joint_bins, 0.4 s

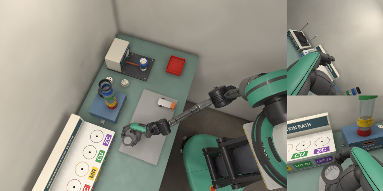R joints 15 19 -20 90 -13 -48 104, 607 -208 75, 59 41 -70, 57 -82 0, 51, tips 15 12 124, 24 78 125, 7 78 125, -9 40 58, -21 40 53. L joints 11 28 5 137 57 -55 87, 461 121 453, 28 -96 -2, -95 -28 13, 96, tips 15 12 123, 21 -106 124, 4 -106 125, -13 -107 122, -28 -104 102. Torso joints 311. Camera 568 38 1199, -7 -39 -92, -98 19 0

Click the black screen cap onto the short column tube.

129 131 130 136 134 120 123 96 128 128 128 128 128 128 128 128 128 127 129 127 128 129 127 128 128 128 128 128 128 128 255 128 128 128 128 128 128 128 128 128 128 128 128 128 128 128 128
